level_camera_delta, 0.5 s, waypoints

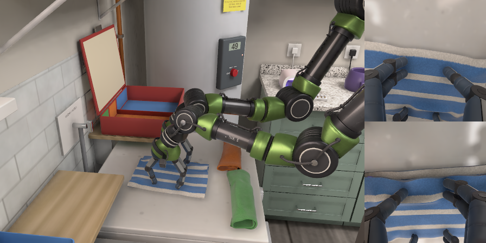R -22 603 970, 0 100 0, 98 0 -17, 59, tips 0 -39 146, 12 38 146, -12 38 147. L -44 602 841, 1 100 0, -99 1 17, 60, tips 0 39 145, 12 -38 146, -12 -38 146. Base. Camera 628, 0 42 91, 100 -1 0

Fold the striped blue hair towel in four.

R500504500500500500501t500499500i500500501m500501500 L500504499500500500501t500500500i500500500m500500500 B500500500
